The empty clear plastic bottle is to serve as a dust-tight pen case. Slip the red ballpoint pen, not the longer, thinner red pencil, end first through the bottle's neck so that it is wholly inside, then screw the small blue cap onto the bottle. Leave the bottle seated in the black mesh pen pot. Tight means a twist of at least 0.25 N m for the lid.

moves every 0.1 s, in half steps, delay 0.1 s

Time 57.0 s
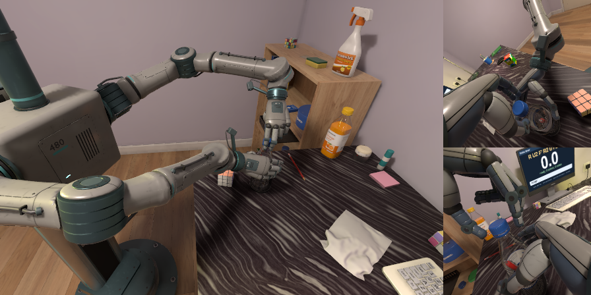C537 R542622393542550575587500451093t515492622i521603619m504603623r488602620l472599600e449574304 L541602394500600500507500600050t515486622i524421623m506420623r492470573l482469566e469557452

Rl500501500 Lr500499503
R500498500 L500498500l500499502
L500496500r500500501
L500486500t500505500i500495500m500495500
R500500500 L498470502
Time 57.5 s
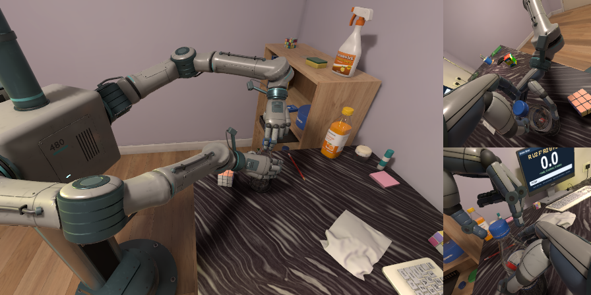C537 R543621393542550575587500451093t515492622i521602620m504602623r488603620l471600599e449574304 L541601394500600500507500600050t515485622i524420623m507420623r492468578l482468570e469557452

R500498500 L491454505499500494500t500509500i500492500m500491500
L478442513498500484500i500493500
R497498496t500498500i500502499m500503500r499502500l500501499 L467440524497500475500
R490496487 L458440531496500467500
R483494472 L456444533494500465500
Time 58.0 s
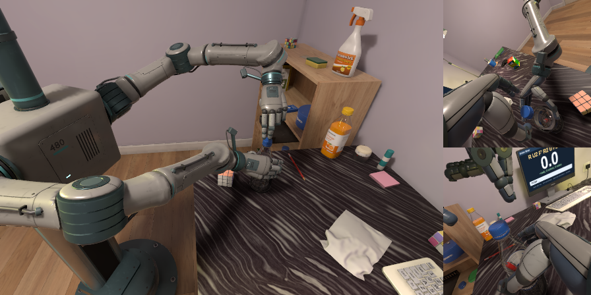C537 R542621392542550575587500451093t515491622i521603619m504604623r487605620l471601599e449573302 L536588397514599498507501600070t515495622i524410623m507410623r492468578l481468570e459556463

R477492457 L456444531494500465500
R471488444 L462452525496500469500
R466482435 L471464519497502477500
R463476427 L482478512498502488500
R459470422e460476418
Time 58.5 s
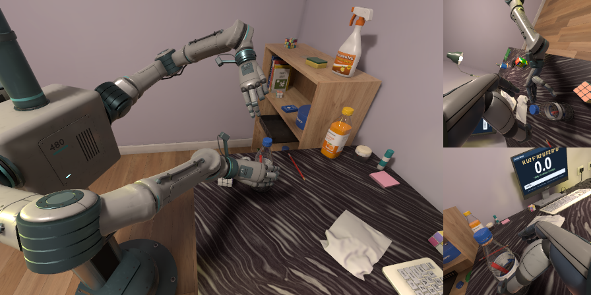C537 R534617378543550575587500451093t515490622i521604619m504605623r487605620l471601599e444567286 L527575404541591494508503600070t515495622i524410623m507410623r492468578l481468570e447565474

R463470429e459480426
R472478448e466484447
R485488472e479488471
R493496489e491496489
Re498498498
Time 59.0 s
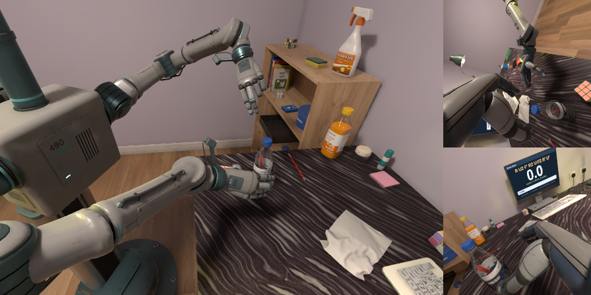C537 R527612364542550575587500451093t515490622i521604619m504605623r487605620l471601599e437564274 L527574404541591494508503600070t515495622i524410623m507410623r492468578l481468570e447565474

hold
hold
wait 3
L498498500
hold
hold
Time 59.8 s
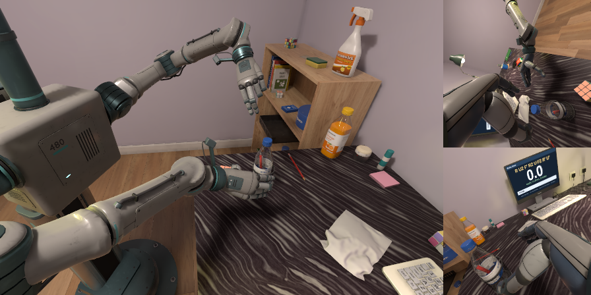C537 R527612364542550575587500451093t515490622i521604619m504605623r487605620l471601599e436564274 L527574404541591494508503600070t515495622i524410623m507410623r492468578l481468570e447565474

hold
hold
hold
hold
hold
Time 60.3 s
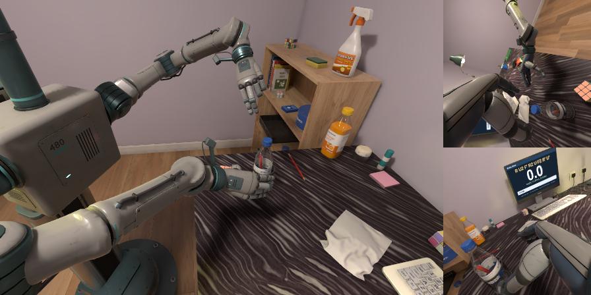C537 R527612364542550575587500451093t515490622i521604619m504605623r487605620l471601599e436564274 L527574404541591494508503600070t515495622i524410623m507410623r492468578l481468570e447565474

hold
hold
hold
hold
hold
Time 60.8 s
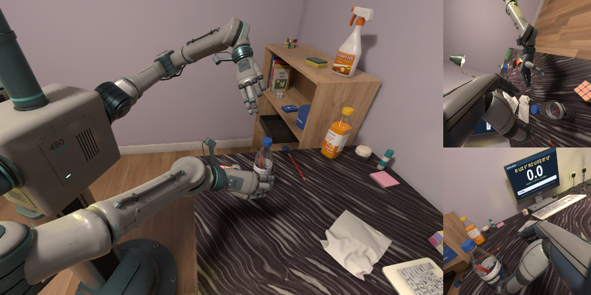C537 R527612364542550575587500451093t515490622i521604619m504605623r487605620l471601599e436564274 L527574404541591494508503600070t515495622i524410623m507410623r492468578l481468570e447565474

done
